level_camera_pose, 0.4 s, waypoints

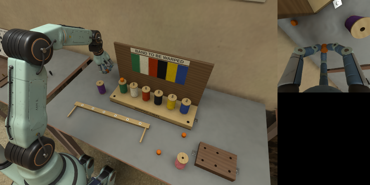R -231 643 775, 10 98 16, -99 11 -9, 16, tips 0 -16 146, 15 8 146, -13 7 146. Base. Camera 753, -3 75 66, 100 4 0
R442661444510598516401511491016t500500500i500500500m500500500 B500500500

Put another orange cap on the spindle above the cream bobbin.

R451645421509599513401511490001t500513494i483492491m516491490
